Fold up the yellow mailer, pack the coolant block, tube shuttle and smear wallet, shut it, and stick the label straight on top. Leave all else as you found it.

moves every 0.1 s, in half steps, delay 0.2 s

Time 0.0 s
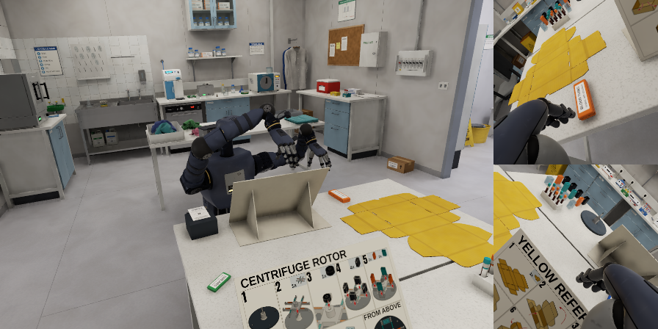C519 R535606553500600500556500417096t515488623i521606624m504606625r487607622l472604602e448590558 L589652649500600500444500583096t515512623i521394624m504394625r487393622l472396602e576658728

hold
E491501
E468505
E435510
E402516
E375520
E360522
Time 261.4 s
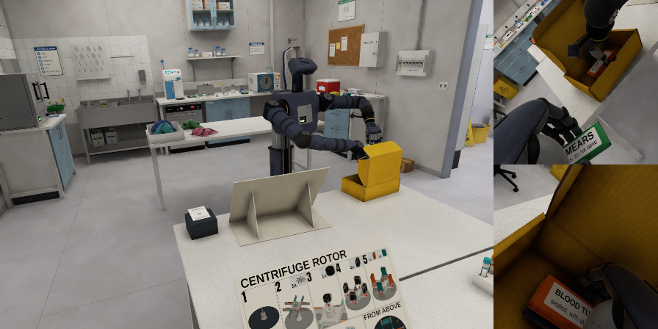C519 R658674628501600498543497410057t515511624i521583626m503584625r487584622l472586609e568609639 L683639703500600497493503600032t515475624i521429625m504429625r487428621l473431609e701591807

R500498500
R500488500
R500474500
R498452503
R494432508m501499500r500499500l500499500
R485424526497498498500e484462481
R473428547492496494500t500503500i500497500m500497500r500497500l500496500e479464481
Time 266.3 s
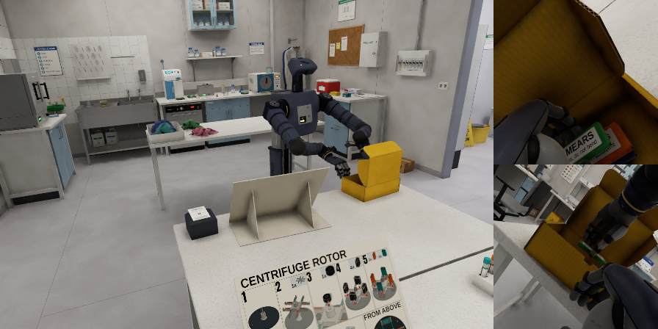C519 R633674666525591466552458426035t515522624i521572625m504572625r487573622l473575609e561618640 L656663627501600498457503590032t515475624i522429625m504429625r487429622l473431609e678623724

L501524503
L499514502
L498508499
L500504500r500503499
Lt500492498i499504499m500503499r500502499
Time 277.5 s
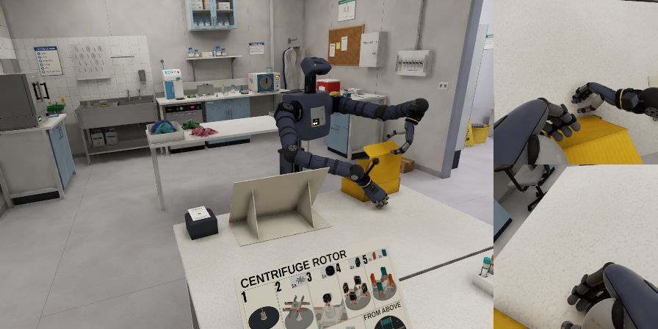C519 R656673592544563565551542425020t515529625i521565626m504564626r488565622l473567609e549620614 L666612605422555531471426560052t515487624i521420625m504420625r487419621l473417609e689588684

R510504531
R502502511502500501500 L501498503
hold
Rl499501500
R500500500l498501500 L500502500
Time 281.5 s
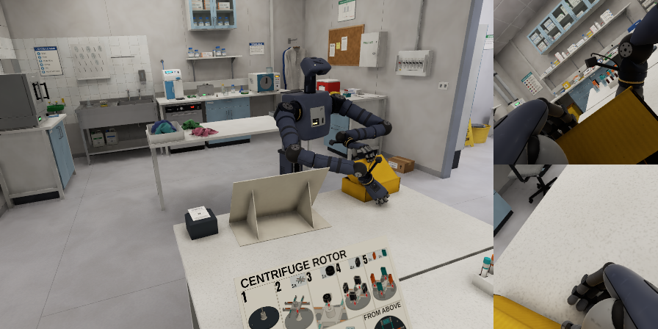C519 R659673599541562567551545427020t515529624i521565626m504564626r488565622l472567610e553619614 L650645637524581447466558574052t514486624i521420626m504419625r487419621l473417609e705617712

Rl497501500 L506504492507500505500t501499500e502490497
hold
Rt499498500 Lt502497500
hold
L502510497497498498500t502497500i500500499
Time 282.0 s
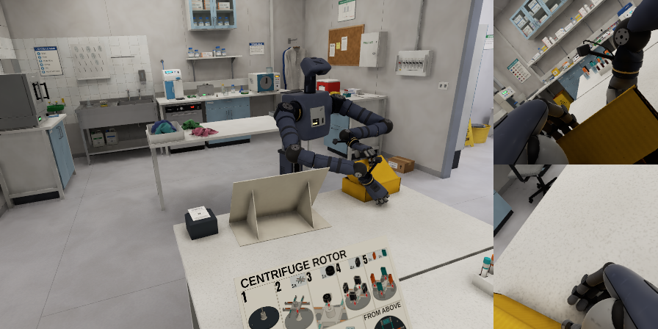C519 R659673599541562567551545427019t515530624i521565626m504564626r488565622l471566609e553619614 L652647635520588457463548580054t514488624i521420626m504419625r487419621l473417609e706614711

Rt499497500l497501500 L501520498493496495500t502496500
Rl496501500 L500524500492498497500
L500522500492498497500t501495500i500502500r500505500l500505500
Rt500495501 L501520503t501491499i500504500m500502500
Rt500495501l496501500 L498518506495500497500r500504500
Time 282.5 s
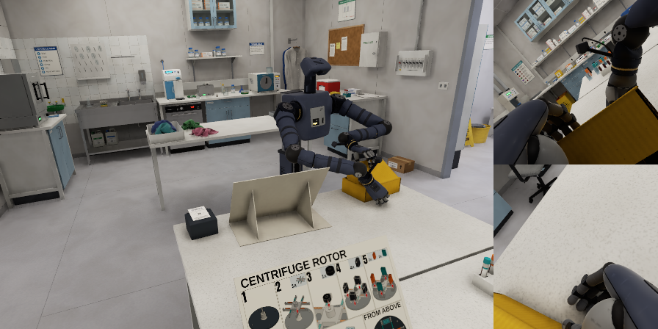C519 R659673598541562567551545427018t515531624i521565626m504564626r488565622l471566609e553619614 L652650635522586454463551578055t515490624i521420625m504419625r487420621l473418609e705616712

Rt500495501 L497514508r500501500
Rt500495501 L497512508500500500500t501492500
Rl495502500 L498514506509500504500
L499516502519500508500t500495500m500501500
L500512500524498511500t500497500i500502500
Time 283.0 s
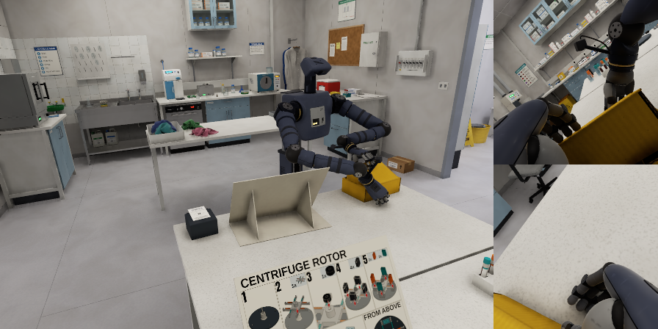C519 R659673598541562567551545427021t515529624i521565626m504564626r488565622l470566609e553619614 L651654637522586454463551577051t515487624i521420625m504420625r487422622l473422609e704619713

L500504500527498514500t500498500e504484491
Rl496501501 L500502500529500515500t500498500
L500502500527500514500i500500501m500501500
L500506500525500513500t500498500
Rl496502501 L500508500525500513500t500498500i500501500m500502500l500502500
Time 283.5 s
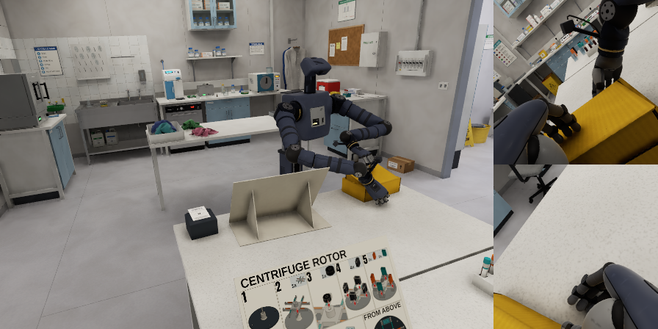C519 R659673598541562567551545427021t515528625i521565626m504564626r488565622l470565609e553619614 L650656638513595473458530586052t515488624i521421625m504419625r487423622l473422609e705617712

Rt501498500 L500514500525500513500
Rl496502500 L500518500524500511500i500500499m500501500r500496500l500494500
Rt501499500 L500516500519500508500i500499500e500492493
L500514500514502507500t500501500i500498500l500495500
Rt500501500
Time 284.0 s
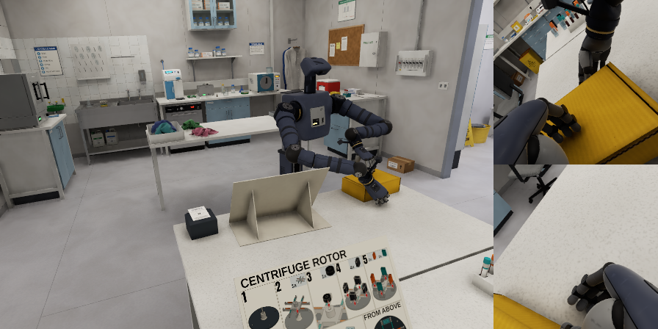C519 R659673598541562567551545427023t515527624i521565626m504564626r488565622l470565610e553619614 L650659639502600495456506590050t515486624i521421625m504419625r487421622l473420609e705616711

R501502498 L500500500504500501500
R506500492l496502500 L500484500
R507490483t500501500 L499460502
R498468482 L496432509
R486444485l500502500 L492418519
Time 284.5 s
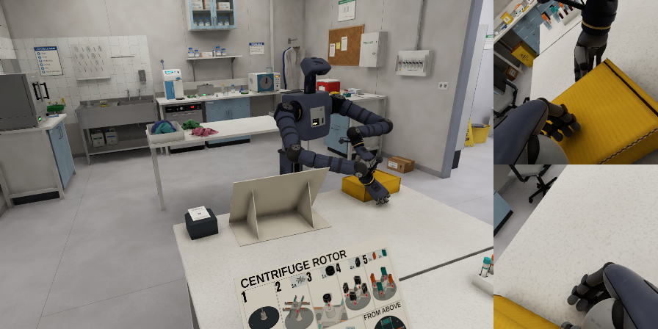C519 R660673597540562567551546427022t516528624i521565626m504564626r488565622l468565609e553619614 L650657640500600500456500590051t515486624i521420625m504420625r487419622l473417609e705614710

R469420486l504500500 L489430524e505464486
R463412484l505499500 L489450519
R476440489 L493474510
R492480497l503500500
hold
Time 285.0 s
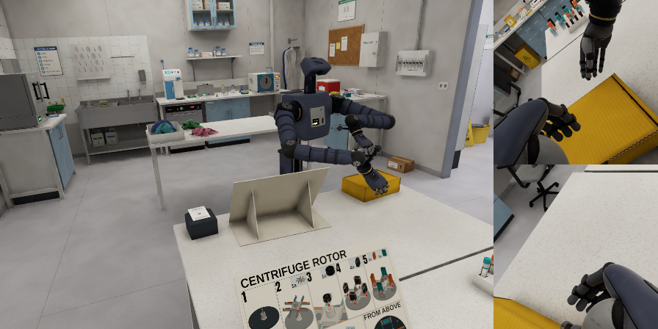C519 R654656593541562567551545427021t516528624i521565626m504564626r488565622l471567610e547613610 L648641644500600500456500590051t515486624i521420625m504420625r487419622l473417609e706606707

hold
R478498504486496495500t499500500m500501500r500501500 L511478491497504505500t500499500r500503500l500503500
R454498507472494491500t499499500i500501500l500501500e433490502 L519456484494506508500t500494499i500503500m500501500r500505500l500505500
R443498509466494489500r500501500 L511438491t500496500m500503500r500503500l500502500
R443498512469494488500i500502500m500502500r500501500l499502500 L498432503i500502500m500501500r500504500l500504500
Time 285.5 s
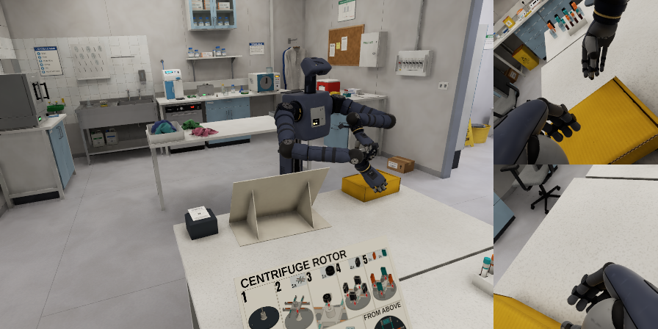C519 R650655593541566563553539425021t515528624i521565626m504565626r487566622l473568610e544612610 L649638642498600498458500591051t515486624i521420625m504420625r487421622l473419609e707605707

R445502513469494488500t500499500r500501500 L490436508502498497500t500494500i500504500m500502500e492454473
R445502513469492488500t500499500r500502500l500501500 L489448509506494492500t500501500i500500501m500500501e488450468
R445504513468492490500t500499500 L493470507t500496499i500503500m500502500e493460478
R445504513468494490500t500499500i500501500m500501500l500501500 Lt500501500m500503500e497484493
R447504514468494490500t500499500 L501500503t500497500m500501500
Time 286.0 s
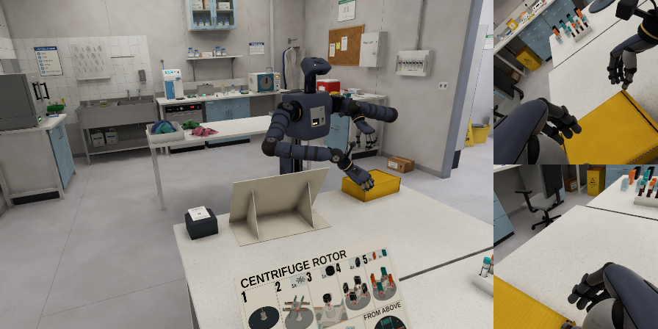C519 R636655595545577544560510421025t515527624i521567626m504567626r487568622l473570609e523609614 L648622643500600499457500590043t515481624i521423626m504422626r487425622l473424609e707595704

R447502514469492488500t500498500i500501500m500501500r500501500l500501500 Lt500492499i500504499m500502499
R444506515469492488500 Lt500501500i500501500m500502500
R446504511471494490500 Li500499500
R467502509480496494500
R491502503
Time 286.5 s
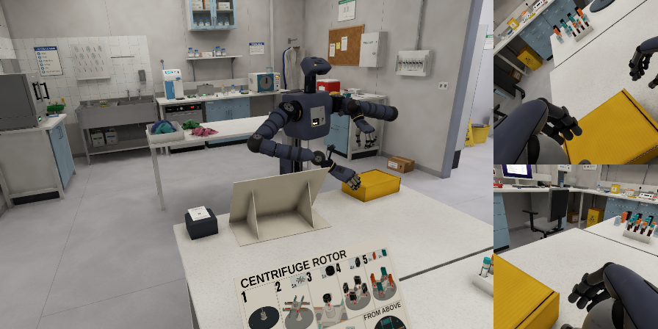C519 R620657598552583521565478427028t515525624i521568626m504568626r487569622l473571609e502605623 L648622644500600500456500590037t515478624i521427625m504426625r487426622l473424609e707593703

hold
hold
hold
hold
B498500497
